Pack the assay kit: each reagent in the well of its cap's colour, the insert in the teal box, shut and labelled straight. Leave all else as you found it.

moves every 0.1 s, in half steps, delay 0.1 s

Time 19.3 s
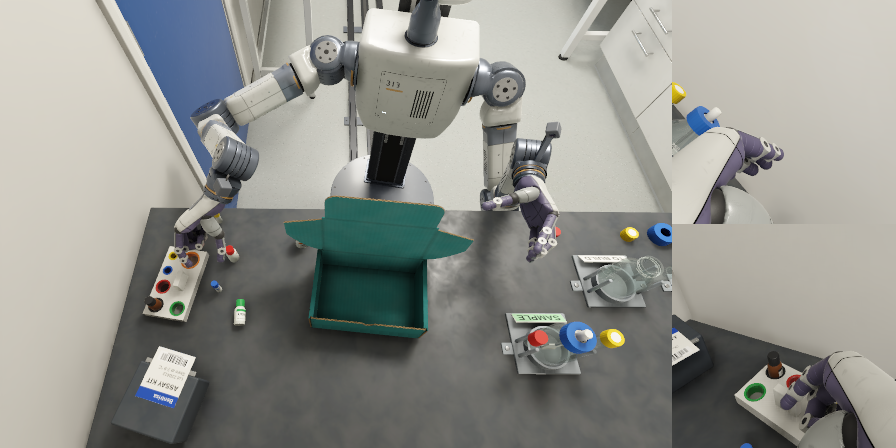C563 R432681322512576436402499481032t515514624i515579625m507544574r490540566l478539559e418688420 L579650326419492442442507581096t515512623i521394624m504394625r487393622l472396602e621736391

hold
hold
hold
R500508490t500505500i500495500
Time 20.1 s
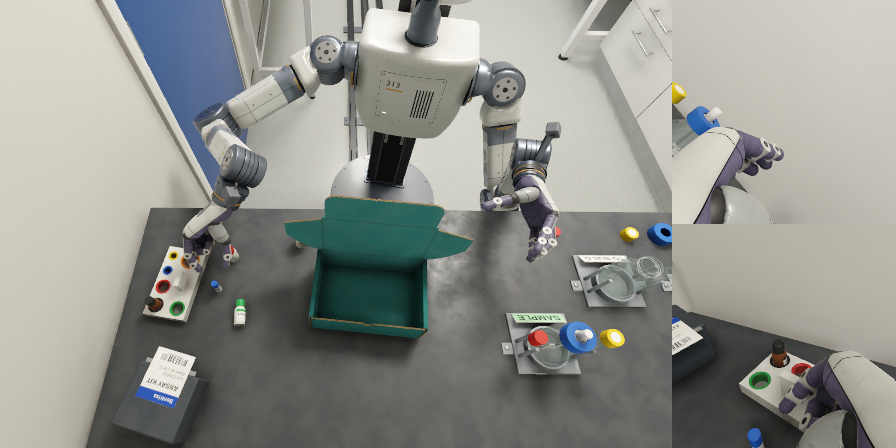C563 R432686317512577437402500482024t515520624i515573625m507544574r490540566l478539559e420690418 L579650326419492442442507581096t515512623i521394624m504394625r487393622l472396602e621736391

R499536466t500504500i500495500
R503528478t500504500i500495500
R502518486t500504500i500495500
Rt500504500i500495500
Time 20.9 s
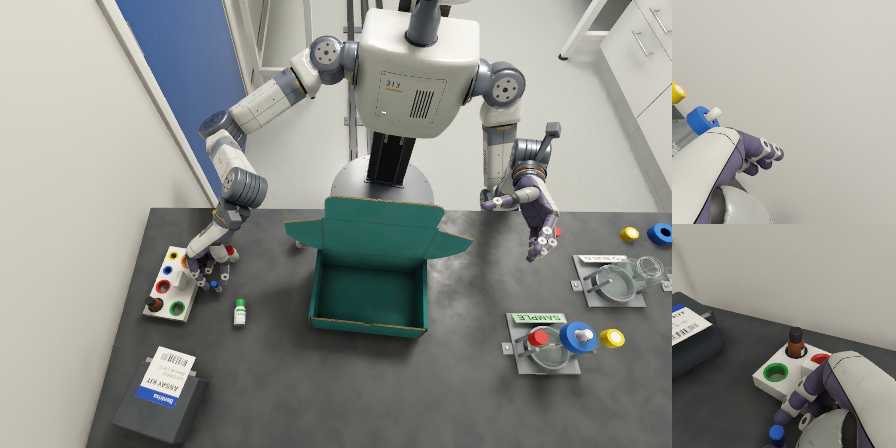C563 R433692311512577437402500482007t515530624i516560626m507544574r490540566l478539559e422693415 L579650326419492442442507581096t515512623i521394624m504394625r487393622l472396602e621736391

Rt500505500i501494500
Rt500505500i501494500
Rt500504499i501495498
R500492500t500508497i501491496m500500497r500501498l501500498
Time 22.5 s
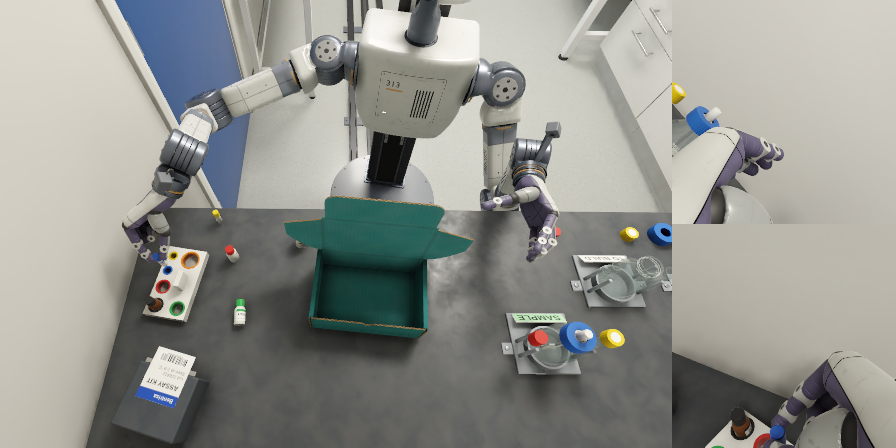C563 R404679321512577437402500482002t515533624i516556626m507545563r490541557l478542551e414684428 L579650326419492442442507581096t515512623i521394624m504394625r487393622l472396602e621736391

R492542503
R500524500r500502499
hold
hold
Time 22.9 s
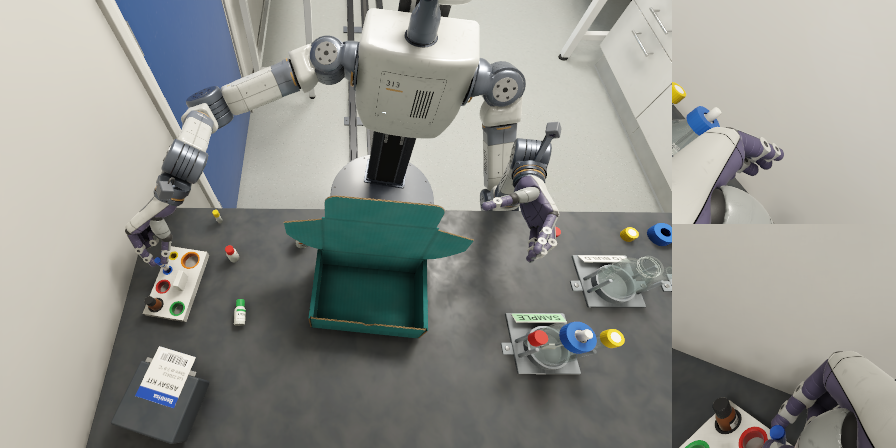C563 R404684321512577437402500482003t515533624i516556626m507545563r490543556l478542551e413686430 L579650326419492442442507581096t515512623i521394624m504394625r487393622l472396602e621736391

R500500500
hold
R499502498
R499508498
R496516498
R497522500
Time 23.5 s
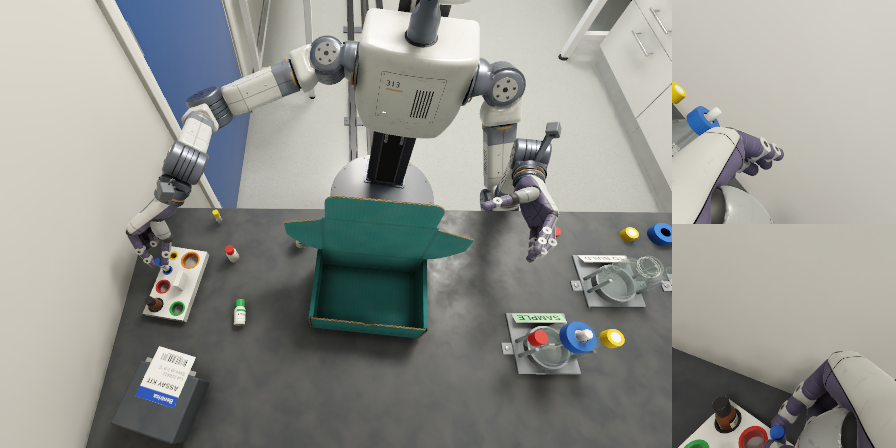C563 R403686321512577437402500482003t515533624i516556626m507545563r490543556l478542551e413686431 L579650326419492442442507581096t515512623i521394624m504394625r487393622l472396602e621736391

R497526500
R500528500
R500522500
R500512500
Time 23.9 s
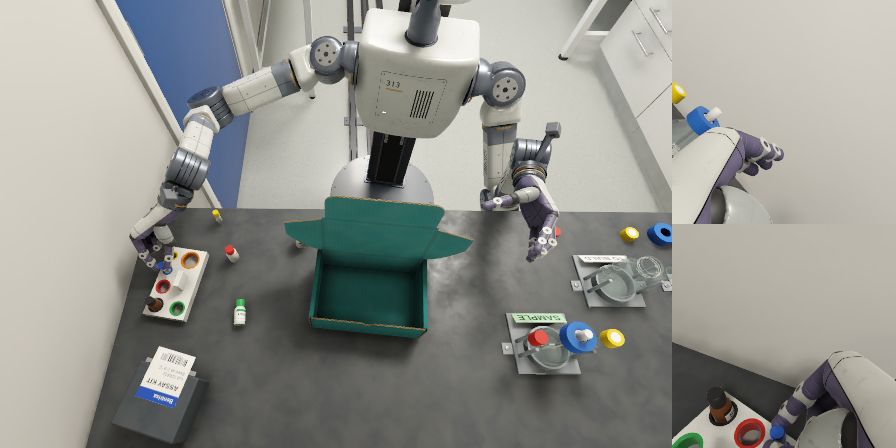C563 R403691321511577437402500482003t515533624i516556626m507545563r490543556l478542551e413688432 L579650326419492442442507581096t515512623i521394624m504394625r487393622l472396602e621736391

hold
hold
R500498500t501509498i501490497
Rt500503499i500497499
R500498500t500499500i500501500
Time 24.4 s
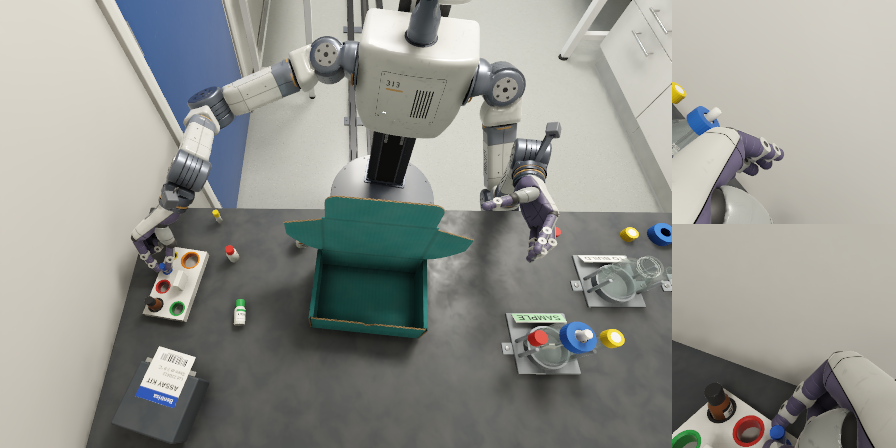C563 R403691321511577437402500482003t515533624i516556626m507545563r490543556l478542551e413688432 L579650326419492442442507581096t515512623i521394624m504394625r487393622l472396602e621736391

R500496500t500497500i500503500
R500480500t500495500i499505500
R501462502t500483500i499520499m500498503r500498504l500498504
R505444506t500483500i499521499m500499503l500499503
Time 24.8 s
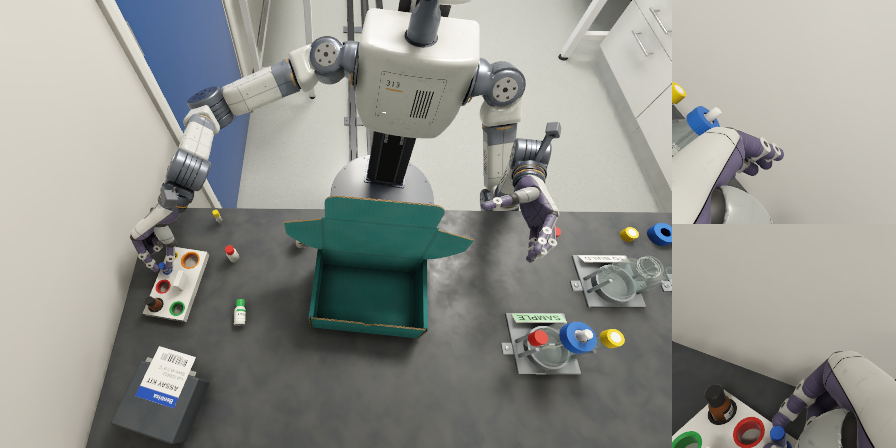C563 R403689321512577437402500482010t515528624i515560626m507545563r490543556l478542551e414687431 L579650326419492442442507581096t515512623i521394624m504394625r487393622l472396602e621736391

R509438516t500489500i500515499m500499507r500498507l501498506
R519452536m499500506r500500504
R530474557m499500506r500500504l500500503e484482545
R538494574m500500504r500500502l500500502e478480571
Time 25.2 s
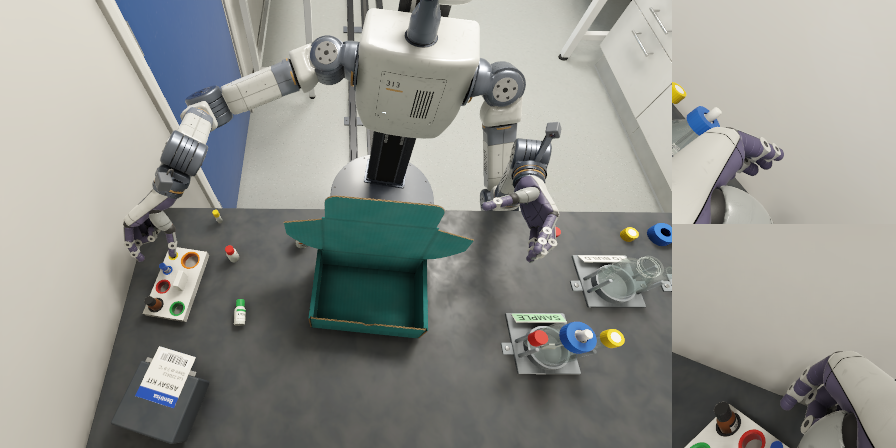C563 R406678326511577437402500482032t515514624i515579625m506544571r490541563l479539557e412683434 L579650326419492442442507581096t515512623i521394624m504394625r487393622l472396602e621736391

R543504580m500500503r500500502l500500502
R545510584
R546510585r500499501
R549510588r500499501
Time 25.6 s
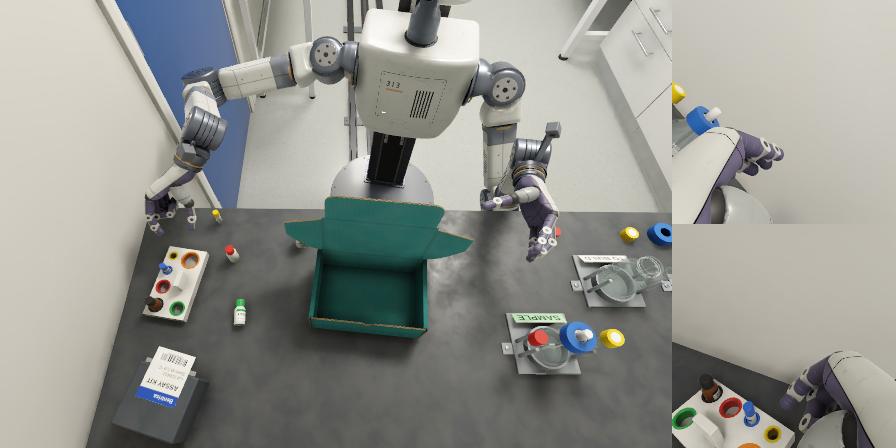C563 R414679342511577437402499482032t515514624i515579625m506544574r490541565l478539559e408678450 L579650326419492442442507581096t515512623i521394624m504394625r487393622l472396602e621736390

R550510590
R546510585
R542508579
R532506559
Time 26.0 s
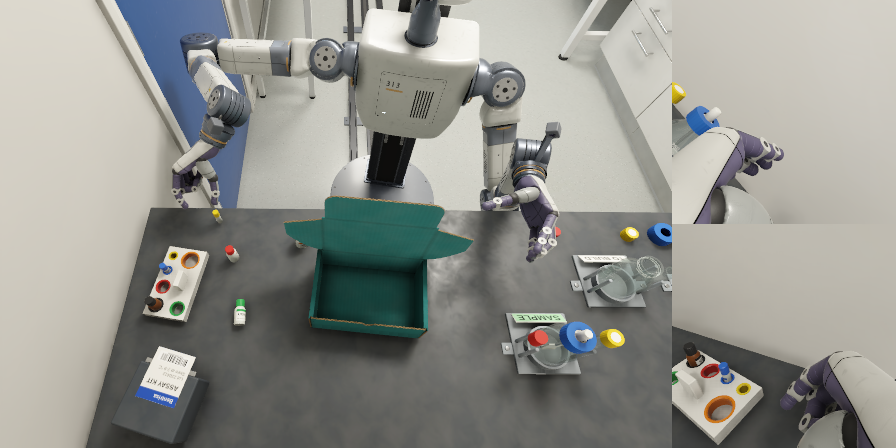C563 R423681359511576437402499482032t515514624i515579625m506544574r490540566l478539559e408662470 L579650326419492442442507581096t515512623i521394624m504394625r487393622l472396602e621736390

R520504537
R509504516
R502502506
hold
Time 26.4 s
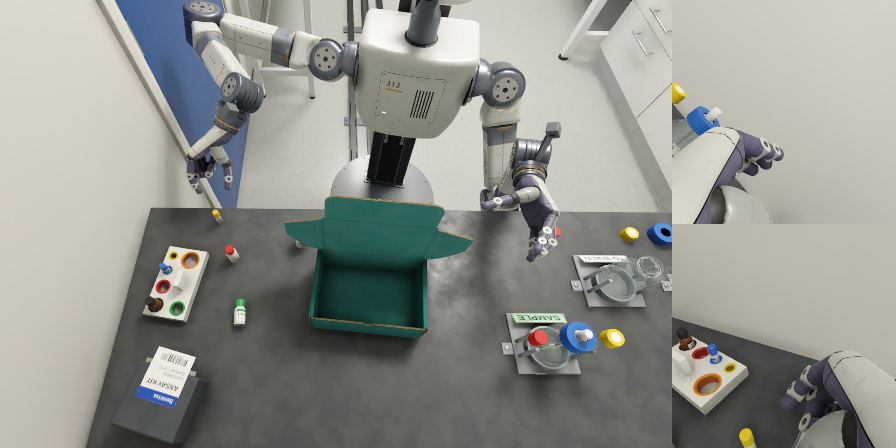C563 R427682366511577437402500482032t515514624i515579625m506544574r490540566l478539559e410656476 L579650326419492442442507581096t515512623i521394624m504394625r487393622l472396602e621736390

hold
hold
R497506490t500505500i500495500
R497516480
R496528465t500505500i500495500
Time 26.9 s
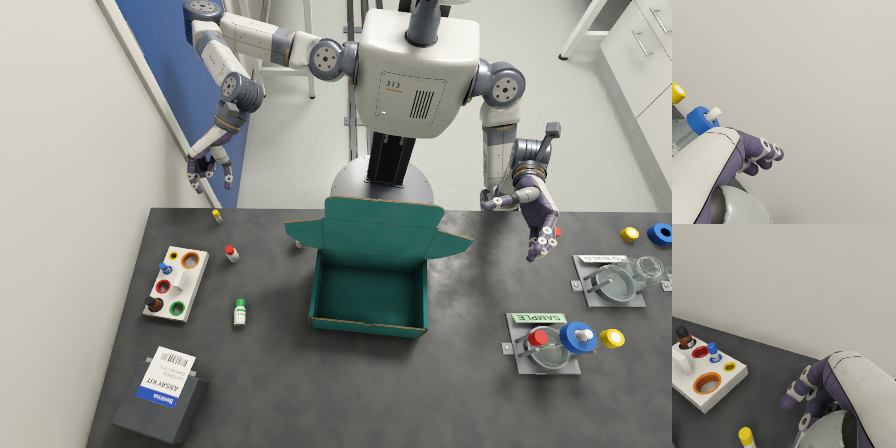C563 R426682365512577437402500482029t515517625i515577625m506544574r490540566l478539559e409658474 L579650326419492442442507581096t515512623i521394624m504394625r487393622l472396602e621736390

R494534459t500504500i500496500
R497536460t500504500i500496500
R500536467t500504500i500496500
R503528478t500505500i500496500
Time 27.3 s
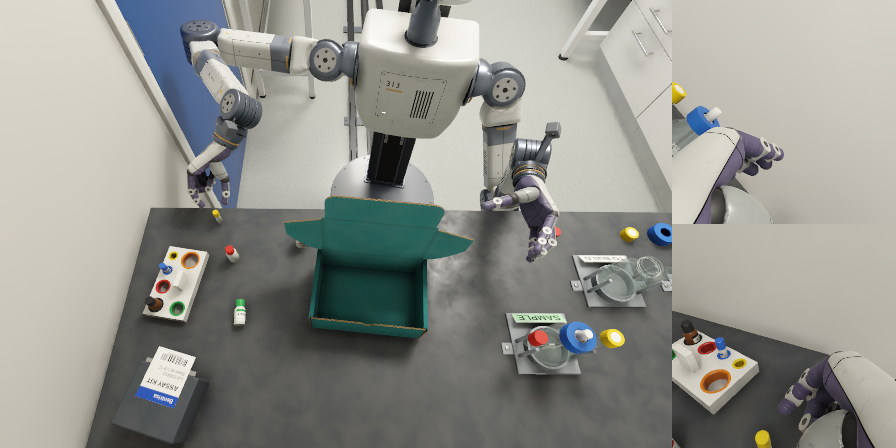C563 R426689358512577437402500482021t515522625i515572625m506544574r490540566l478539559e408668465 L579650326419492442442507581096t515512623i521394624m504394625r487393622l472396602e621736390

R500516487t500505500i500496500
R501508494t500505500i500496500
Rt500505500i500496500
Rt500505500i500496500
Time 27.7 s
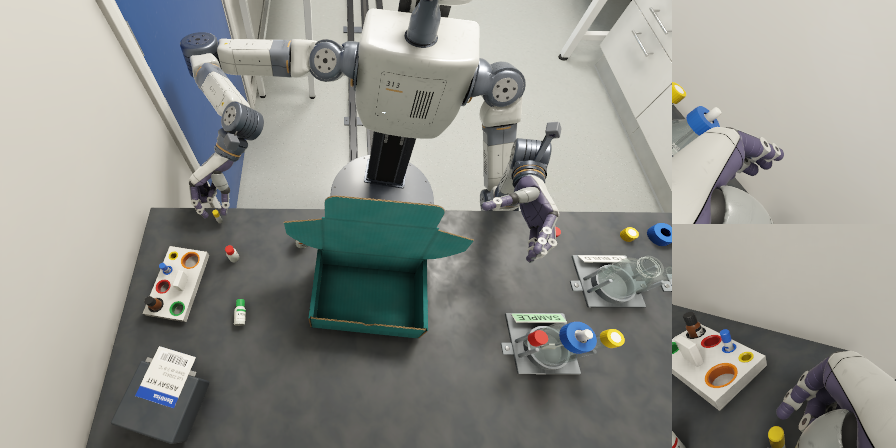C563 R426692355511577437402500482013t515527625i516567625m506544574r490540566l478539559e407670463 L579650326419492442442507581096t515512623i521394624m504394625r487393622l472396602e621736390

Rt500505500i500496500
Rt500505500i500495500
Rt500505500i500495500
Rt500505500i500495500
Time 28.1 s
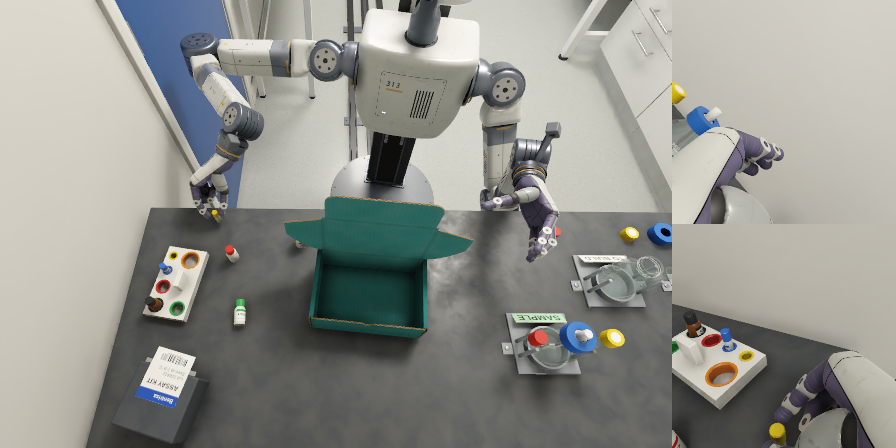C563 R426692355512577437402500482005t515533625i516562626m506544574r490540566l478539559e407670463 L579650326419492442442507581096t515512623i521394624m504394625r487393622l472396602e621736390

R500498500t500505500i501495500
R500490500t500504499i500496499
R499478498t500508497i501492497m500500498r500500498l501500498
R493460490t501512495i502489495m500500497r500500497
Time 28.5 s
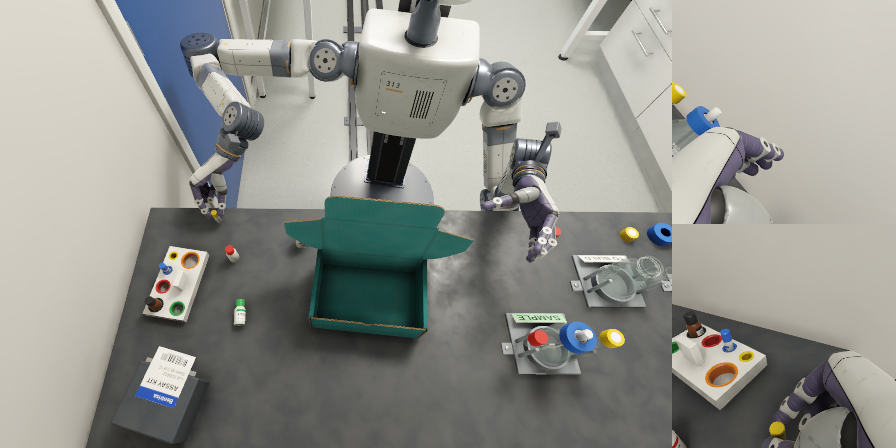C563 R426691355512577437402500482002t515535625i516560626m506544574r490540566l478539559e407671462 L579650326419492442442507581096t515512623i521394624m504394625r487393622l472396602e621736390

R483446480m500500497l501500497
R467452462t502513496i502488496m500500497r500500497
R452466446m500500497r500500497l501500498e502532446
R441476434m500500497r500500497l500500498
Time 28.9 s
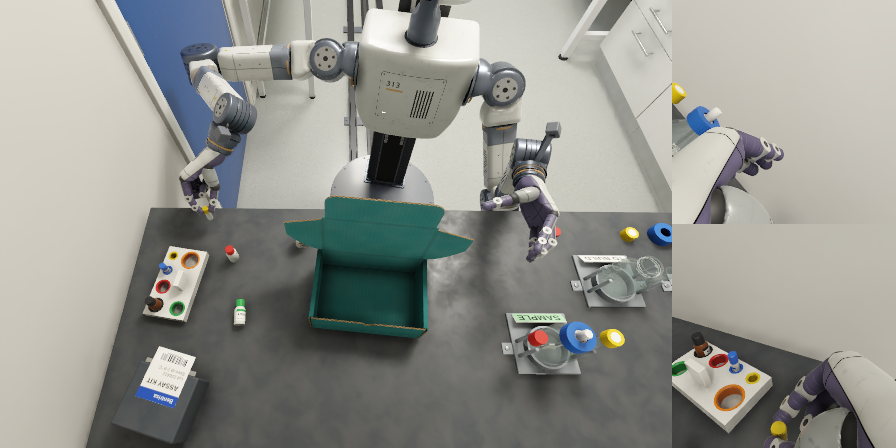C563 R422682350512577437402500482000t515536624i516559625m506544570r490540562l479539556e408676454 L579650326419492442442507581096t515512623i521394624m504394625r487393622l472396602e621736391

R438478431
R441480432t502512496m500500497r500500497l500500498
R444486435
R453504448m500500497r500501498l500501498
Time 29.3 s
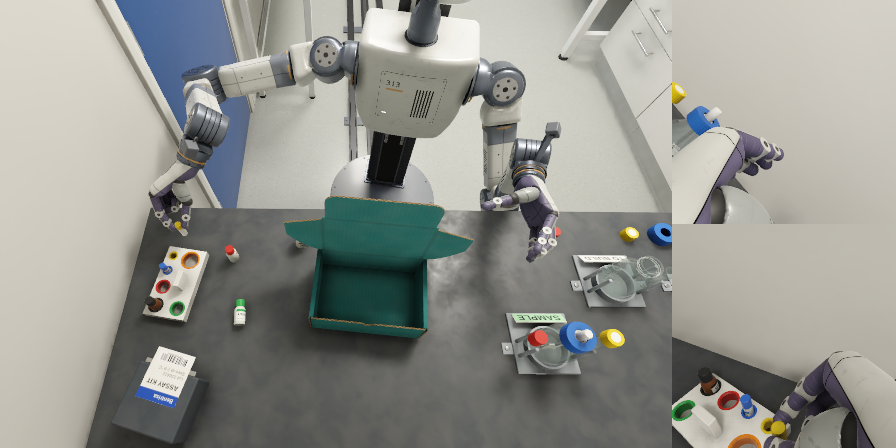C563 R410678336512577437402500482000t515536624i516559625m506544567r490540559l479539554e410682440 L579650326419492442442507581096t515512623i521394624m504394625r487393622l472396602e621736391

R468526467
R484536485m500500497r499501499l500501499
R495536494
R500524500m500501498r500501499l500501499
